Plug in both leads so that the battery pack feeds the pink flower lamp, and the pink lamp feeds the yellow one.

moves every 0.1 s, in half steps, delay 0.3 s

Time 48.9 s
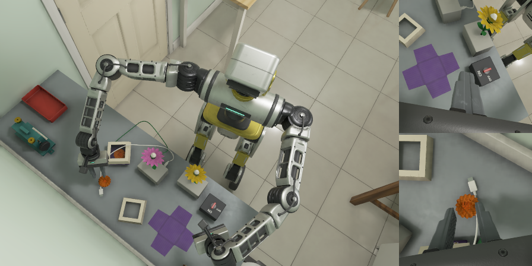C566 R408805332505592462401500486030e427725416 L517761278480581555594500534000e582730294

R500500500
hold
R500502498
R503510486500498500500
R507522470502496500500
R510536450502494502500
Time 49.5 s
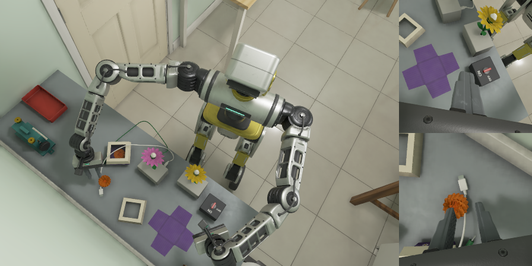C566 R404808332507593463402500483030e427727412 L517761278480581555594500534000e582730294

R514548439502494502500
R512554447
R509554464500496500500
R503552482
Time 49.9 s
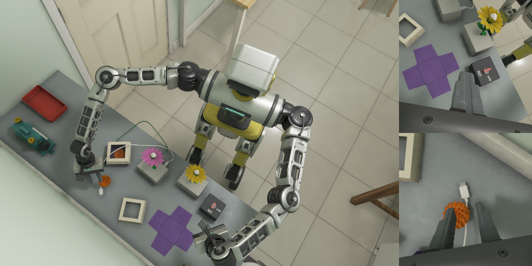C566 R405812326507593464402500480030e427729404 L517761278480581555594500534000e582730294

R502546492
R500532498
R500518498
hold
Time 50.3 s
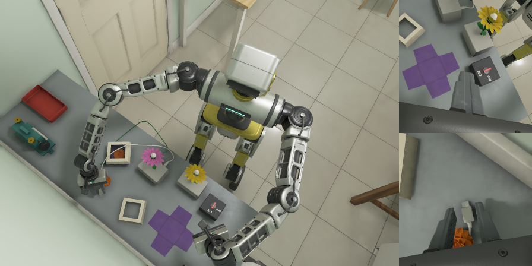C566 R407824317508593465403500477030e430736392 L517761278480581555594500534000e582730294

hold
R500500500500500500470
hold
hold
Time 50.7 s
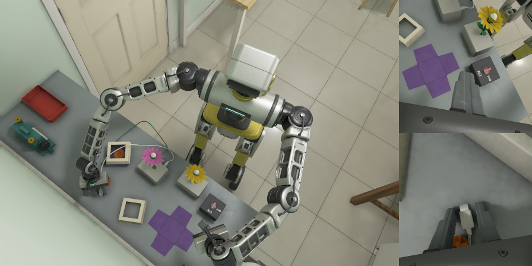C566 R407829317508593465403500477030e431739390 L517761278480581555594500534000e582730294

hold
R500500498
R495498486500498500500
R491498474500494500500
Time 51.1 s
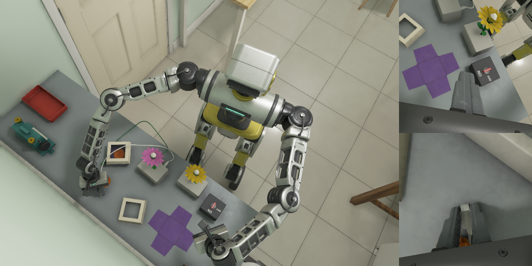C566 R407829317508593465403500477016e431739390 L517761278480581555594500534000e582730294

R493500468500492500500
R495500470500494500515
R497500482
hold
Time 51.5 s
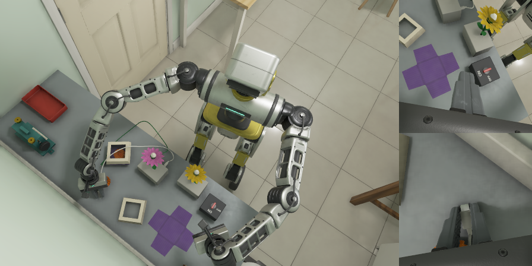C566 R406828314509593465403500475016e432741387 L517761278480581555594500534000e582730294

R500500500500500502500
hold
R498498502494500498500
R496496506486500495500
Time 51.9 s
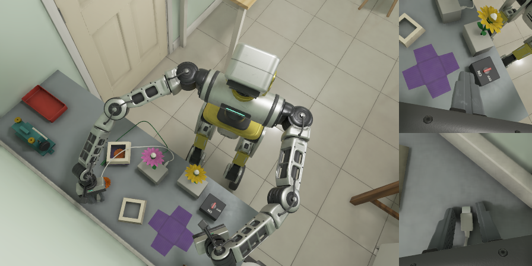C566 R405829310510593465404500473031e434743383 L517761278480581555594500534000e582730294

R496492508478500493500
R498488508472500493500
R498490508476500493500
R498492506482500495500
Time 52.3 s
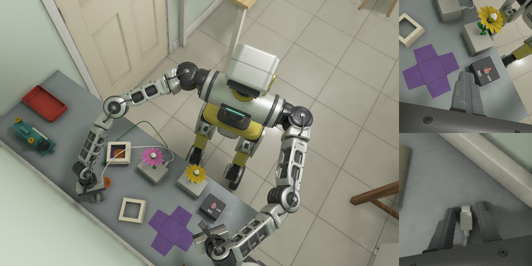C566 R405828311511591461404500473031e433743385 L517761278480581555594500534000e582730294

R498496502
hold
hold
hold
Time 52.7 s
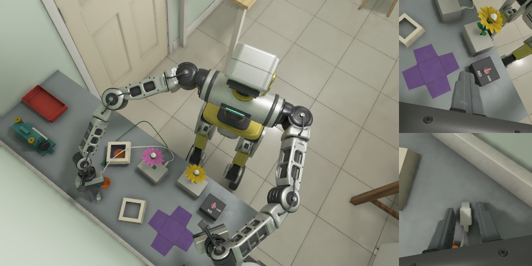C566 R405826312515583446404500473031e431745394 L517761278480581555594500534000e582730294

R500502502500504500494
R500502502498510498500
R500504504498518498500
R502506504500520500500
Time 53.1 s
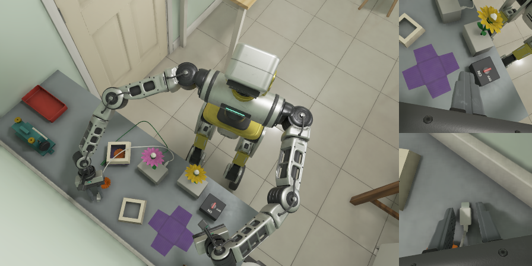C566 R405826312515582445404500473029e431745395 L517761278480581555594500534000e582730294

R500504502500518500500e496484506
R500504504500512500500
R500504504500506500500
R502508506
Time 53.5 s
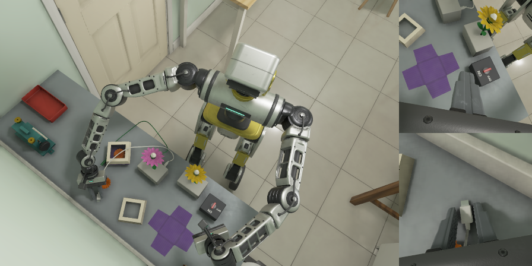C566 R405827313509582443401500485025e430744397 L517761278480581555594500534000e582730294

hold
hold
hold
R500500500500500500475
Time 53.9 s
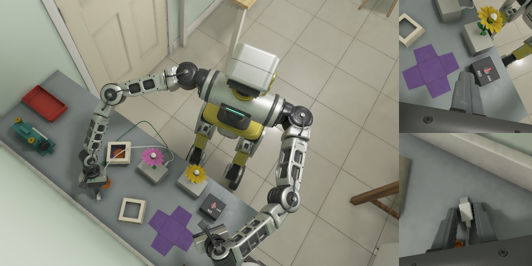C566 R405828314506582443401500489025e430743398 L517761278480581555594500534000e582730294

hold
hold
hold
hold
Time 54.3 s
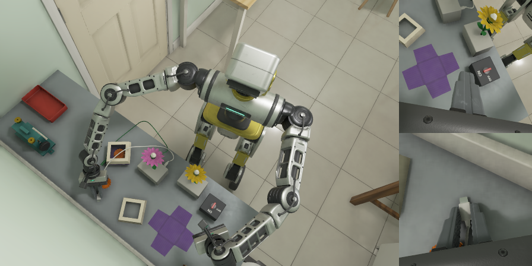C566 R405828314506582443401500489016e430743398 L517761278480581555594500534000e582730294

hold
R486496499
R470492499
R458486506
R453482516
R451470530500498500500
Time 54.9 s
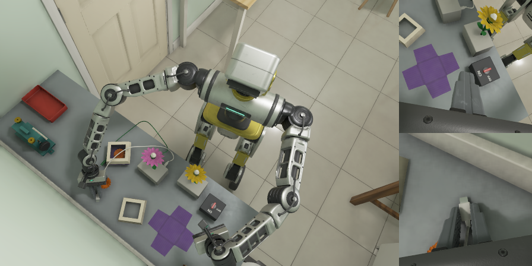C566 R403827314506582443401500489016e430743398 L517761278480581555594500534000e582730294

R454458542500494500500
R458446554500492500500
R464438559500490500500
R470432561500488500500
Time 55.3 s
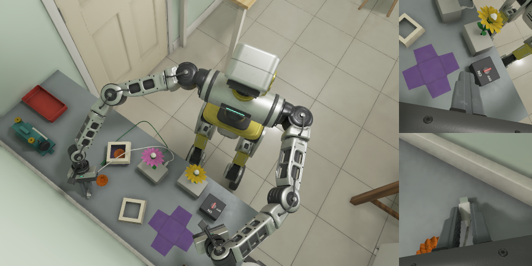C566 R393823318507582443401500488016e430743398 L517761278480581555594500534000e582730294

R476428559500488500500
R486430559500488500500
R490434554500488500500
R494448542500490498500
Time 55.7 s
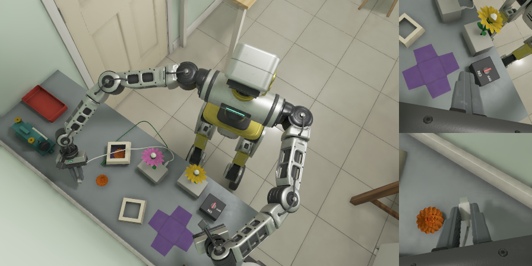C566 R386809331511582444402500480016e428738407 L517761278480581555594500534000e582730294

R497464528
R499482514500498500500
hold
hold
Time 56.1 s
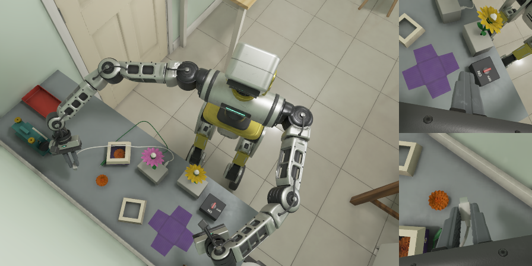C566 R384796341516582444404500473016e428732417 L517761278480581555594500534000e582730294

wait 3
B499500499
B491500489
B477501472
R500498508 B464501456
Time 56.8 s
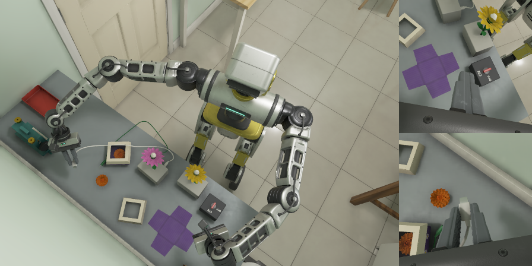C566 R384795343516582444404500473016e428731419 L517761278480581555594500534000e582730294

R500496510 L498496508 B458502449
L498498504 B462502453
B473501467
L502502494 B489500486
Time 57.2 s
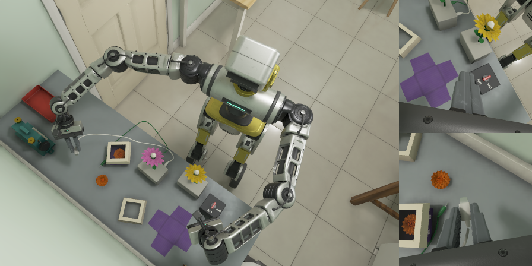C566 R384795363512582444402500480016e433731436 L512761289484581556596500527000e578730300

R500502492
L500504494
hold
hold
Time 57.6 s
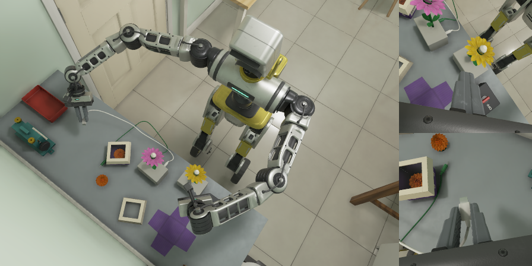C566 R387794393506581442401500490016e443731460 L507760306490582557599500517000e573730309

hold
hold
hold
R504500500 L502502500
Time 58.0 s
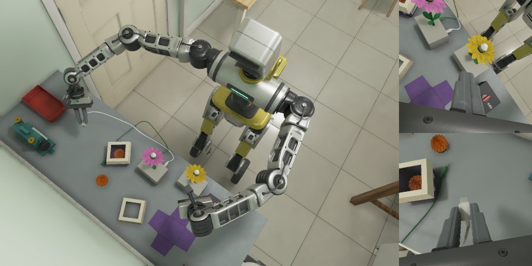C566 R387795390506582443401500489016e443731458 L507761305490581557598500517000e573730308

R522502499502502500500 L508516494500494500500
R546504500504506498500 L515536485500488500500
R576504501506508498500 L527558475500482500500
R598506500506510496500 L535574469500476500500
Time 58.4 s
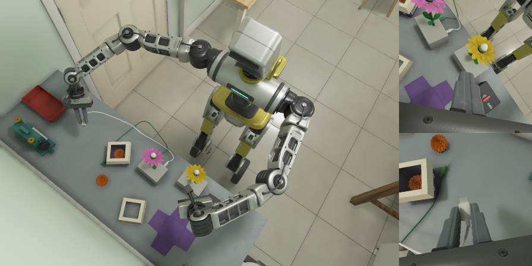C566 R387795390506582443401500489016e443731459 L507761305490581557598500517000e574730308

R608508498506510496500 L539582464500472500500
R612510498508510494500 L539584464500472500500
R612512496508512494500 L539584462498472500500
R610512494508512496500 L539584462498472500500
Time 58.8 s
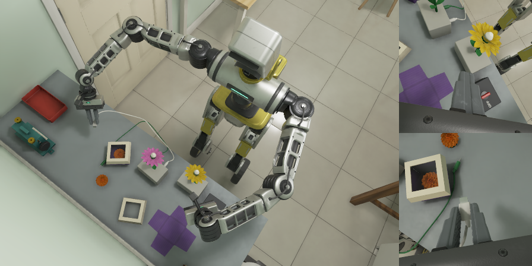C566 R401796390504584445400502495016e447729470 L512772300483582555595500530000e583737305

R610512488508512496500 L537582465500472500500
R609514484508512494500 L535578467500474500500
R607518480508512494500 L527562473498480500500
R605520478508512496500 L519542481498486500500
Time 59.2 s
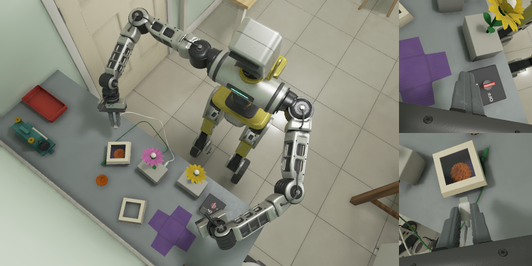C566 R425798389502586450400505504016e452727479 L520790292472582550587500549000e596747304

R603522472508512496500 L510520492500492500500
R603524468508512496500
R601524466508512496500
R601524466508512496500e464526413
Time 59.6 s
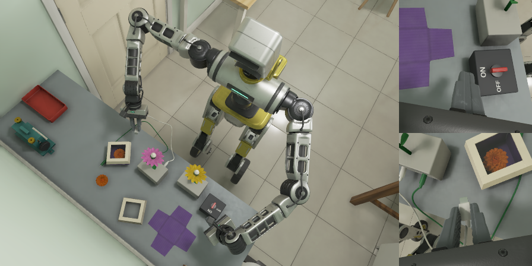C566 R448802385501589455401507513016e451728478 L526803286464582545579500562000e602752305

R601522464508512494500e468528397
R601516462508514496500e473534385
R603516464508514496500
R603512462508512496500
